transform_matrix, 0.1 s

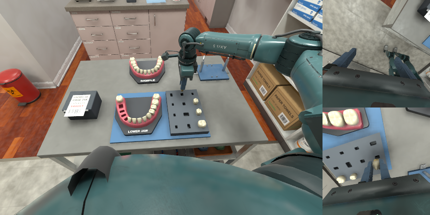R 527 -281 955, 0 1 -100, 95 -32 0, 20. L 366 443 1153, 0 0 -100, 0 -100 0, 110. Base. Head -20 52. Camera 100 -26 1408, 58 -21 -79, -34 -94 0
right matrix: 0.324 0.946 -0.002 0.527 0.946 -0.324 0.007 -0.281 0.006 -0.005 -1.000 0.955; gripper: 0.020
left matrix: 1.000 0.001 0.001 0.366 0.001 -1.000 0.000 0.443 0.001 0.000 -1.000 1.153; gripper: 0.110
base: 0.000 0.000 0.000
head: -0.344 0.903

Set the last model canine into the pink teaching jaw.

right matrix: 0.437 0.900 -0.005 0.520 0.900 -0.437 0.000 -0.245 -0.002 -0.004 -1.000 0.983; gripper: 0.000
left matrix: 1.000 0.002 0.001 0.366 0.002 -1.000 0.000 0.443 0.001 0.000 -1.000 1.153
